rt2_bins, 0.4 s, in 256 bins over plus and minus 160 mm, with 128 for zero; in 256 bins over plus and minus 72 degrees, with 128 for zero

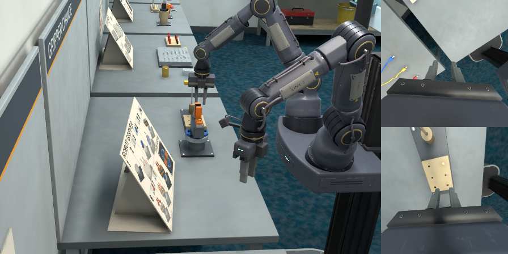R 446 -361 119, 0 0 -100, -99 11 0, 22. L 410 381 205, 0 -1 -100, -68 -74 1, 32. Base. Camera 734 1535 921, -12 -89 -43, -99 11 5

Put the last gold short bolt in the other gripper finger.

0 122 86 88 128 129 125 203 128 128 128 128 128 128 180 128 128 128
